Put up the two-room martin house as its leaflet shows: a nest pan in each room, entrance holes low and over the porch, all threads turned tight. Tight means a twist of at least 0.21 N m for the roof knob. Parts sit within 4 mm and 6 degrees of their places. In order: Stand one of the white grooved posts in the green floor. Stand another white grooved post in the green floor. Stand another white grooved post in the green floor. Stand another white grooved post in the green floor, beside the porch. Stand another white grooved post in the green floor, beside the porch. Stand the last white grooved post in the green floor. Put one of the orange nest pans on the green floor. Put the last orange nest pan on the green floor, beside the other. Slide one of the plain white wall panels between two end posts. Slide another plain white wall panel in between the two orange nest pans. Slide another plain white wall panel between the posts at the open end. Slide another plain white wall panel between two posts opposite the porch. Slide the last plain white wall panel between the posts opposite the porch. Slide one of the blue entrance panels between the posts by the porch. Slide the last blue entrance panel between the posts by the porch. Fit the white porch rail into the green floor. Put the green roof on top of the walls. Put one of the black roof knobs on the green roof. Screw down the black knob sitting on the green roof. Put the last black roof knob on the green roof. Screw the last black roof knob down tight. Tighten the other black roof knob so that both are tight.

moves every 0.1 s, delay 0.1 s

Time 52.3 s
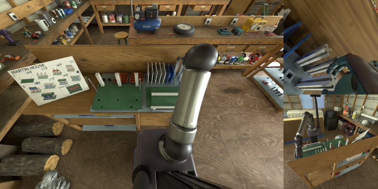C556 R604639418526597500500500600035t514521624i524572625m506572625r490540566l478539560e556550320 E500556

hold
Rt501505500i500496500m500495500
hold
Rt500505500m500495500
Rt500504500i500496500m500495500
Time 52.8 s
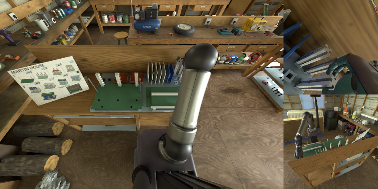C556 R603639418526597500500500600028t515525624i524569625m506568625r490540566l478539560e556550320 E500556

Rt500504500m500495500
Rt500499500i500496501m500499500
Ri500496500
Rt500505499i499499500m500497499
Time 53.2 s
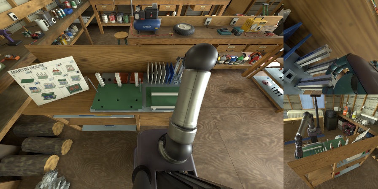C556 R603639418526597500500500600023t515527625i524566625m506564626r490540566l478539560e556550320 E500556

Rt501514497i499497499m500493498r500500498l501501498
Rt502521494i499494497m500490496r500500497
R500498499t502521494i499491497m500489496r500500497l501500497
R500488499m499489495r500500497l501500497
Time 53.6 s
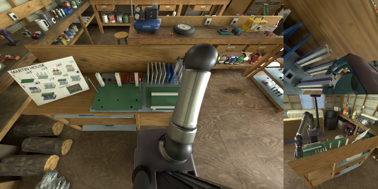C556 R603639418526597500500500600020t515529624i524564625m506564626r490540564l479539558e556550320 E500556

R499476499r500500497
R496464494r500500497l500500498e490489489
R490461487500499501500r500500497l500500498e488483481
R479467472501494501500e491474467
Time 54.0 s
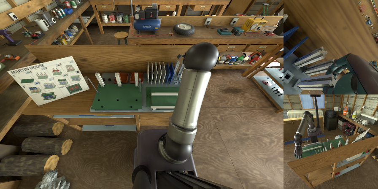C556 R603635418526597500500500600020t516529624i524564625m506563625r490540561l479539555e554548318 E500556

R468478458502489502500t501520494m500489496r500501498l500501498e496468454
R460487448502486502500
R457491445502485503500
R455494447501484503500i499491497r499501499l500501498
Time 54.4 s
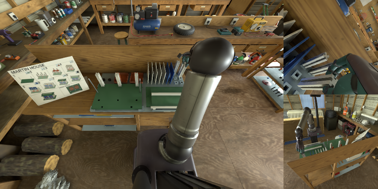C556 R596624409525597504492498600020t515529624i524564625m506563625r490541558l479540553e552538304 E500556

R453495449501484503500
R449496453501484503500
R446496457501484503500r500501499
R443497462500484503500
